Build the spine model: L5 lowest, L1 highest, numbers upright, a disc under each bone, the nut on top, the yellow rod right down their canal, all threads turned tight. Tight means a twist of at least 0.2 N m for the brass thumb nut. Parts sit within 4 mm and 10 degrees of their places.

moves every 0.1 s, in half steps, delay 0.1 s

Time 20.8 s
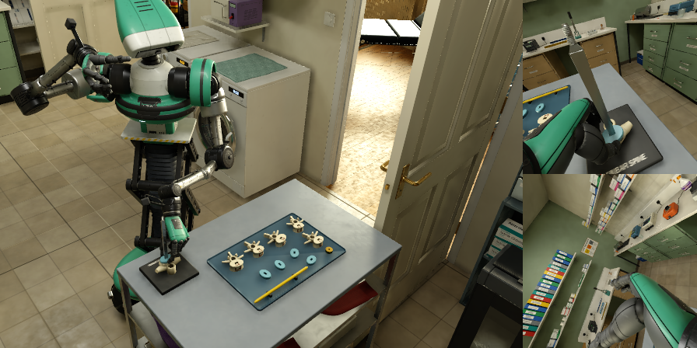C535 R400631546594491468471525407096t515488623i521606624m504606625r487607622l472604602e303684609 L426787530470591472435502576016t515474624i515430625m506455563r490457556l478458551e463755639

L508478506t500502500i500499500
L515462513t500503500i500499500
L529450525t500508500i500494500m500501503r500501502l500501501
L544446535500498500500t500513500i500488500m500501507r500504503l501503503
L557456540500488500500t500516500i500484500m500502507r500501505l501502505
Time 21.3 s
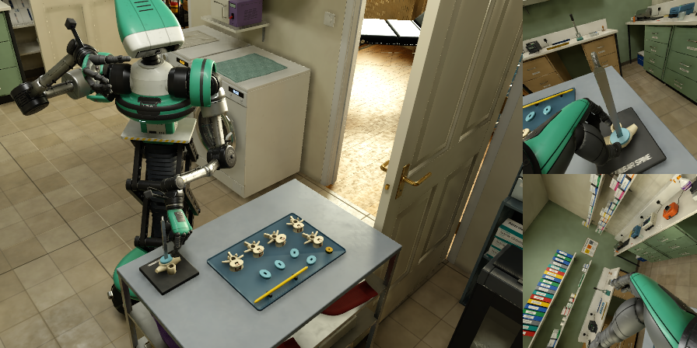C535 R400631546594491468471525407096t515488623i521606624m504606625r487607622l472604602e303684609 L430778534471591472434502575024t515480624i515425625m506456564r490458557l478459551e468755642

L569474541500476500500i501490500m500500506r500501504
L578494538501462498500m500500505r500499505l500500502e517504531
L584510534504450498500i500499500r500501505l500500502e504504525
L586516531503444500500e493506520
L587514532503442500500m500500501r500500502l500500502e490508515
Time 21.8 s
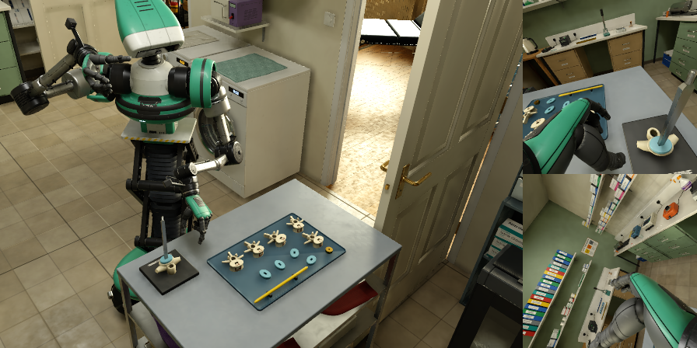C535 R401630546594491468471525407096t515488623i521606624m504606625r487607622l472604602e303683609 L453775545483592464411501546045t515494624i515412626m506457574r490460565l478461557e471756650

L587514532504440498500r500500501e489506509
L587514532504440498500l501500502e488504504
L587514532503442500500e488502499
L587514532503442500500e490502493
L586514531503442500500
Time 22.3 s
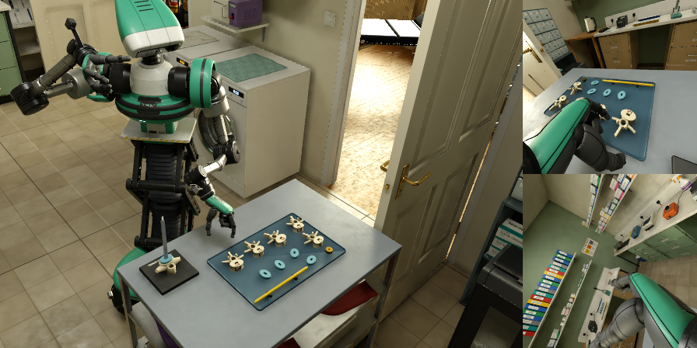C535 R401631546594491468471525407096t515488623i521606624m504606625r487607622l472604602e303683609 L478779554503593462400500494045t515494624i515412626m506457574r490460566l479461559e469757651

L587514529503442500500
L587512529503442500500
L586512531503442500500
L589512530503440500500
L589512530502442501500
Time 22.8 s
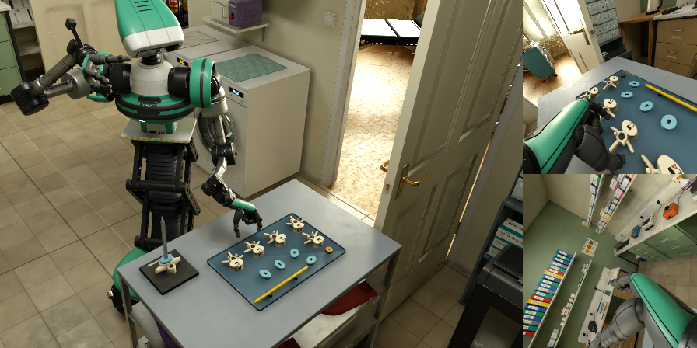C535 R400631546594491468471525407096t515488623i521606624m504606625r487607622l472604602e303683609 L500782562519593470415500447045t515494624i515412626m506457574r490460566l479461559e467756645

L584512527502444501500e493486458
L578512525502450501500
L557508520502462501500
L537504514501476498500
L517502507501488498500
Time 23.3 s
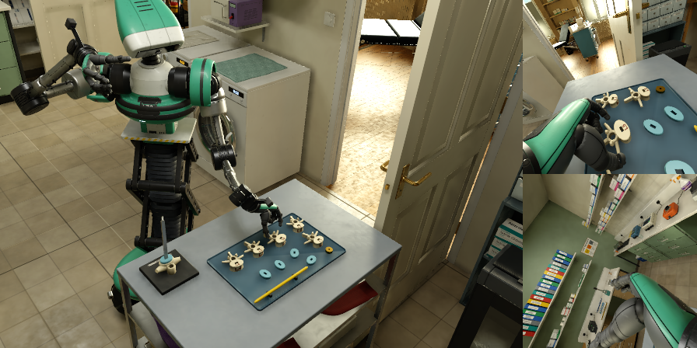C535 R401631546594491468471525407096t515488623i521606624m504606625r487607622l472604602e303683609 L520785568528594481446500416045t515494624i515412626m506457574r490460566l479461559e467752636

hold
hold
hold
hold
L504510501500498500500
L510522500
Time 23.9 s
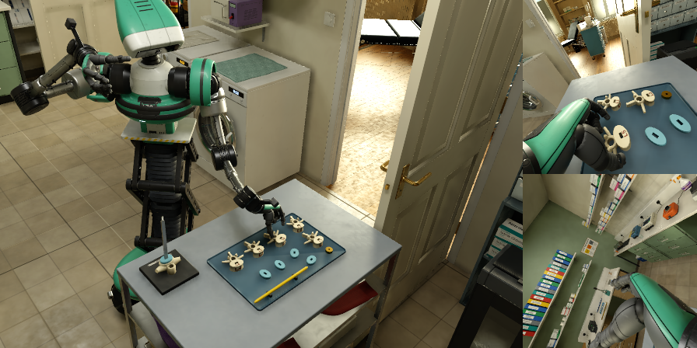C535 R401631546594491468471525407096t515488623i521606624m504606625r487607622l472604602e303683609 L522786569530594483449500414045t515494624i515412626m506457574r490460566l479461559e468752635

L514536500499496502500
L516546501499494502500
L512544501500496500500
L507534500
L502522501498498499500
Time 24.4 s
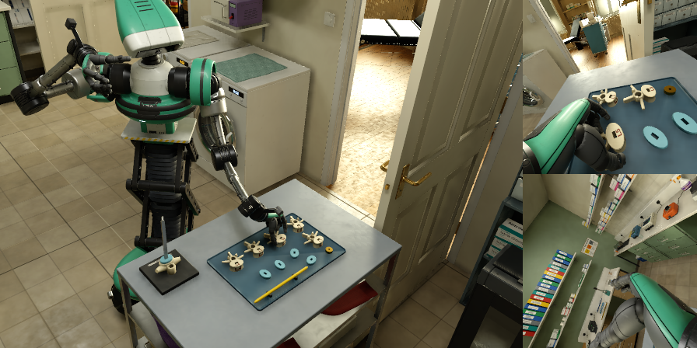C535 R401631546594491468471525407096t515488623i521606624m504606625r487607622l472604602e303683609 L525796569530594484452500412045t515494624i515412626m506457574r490460566l479461559e468751634

L499512502
hold
L500502500
hold
hold
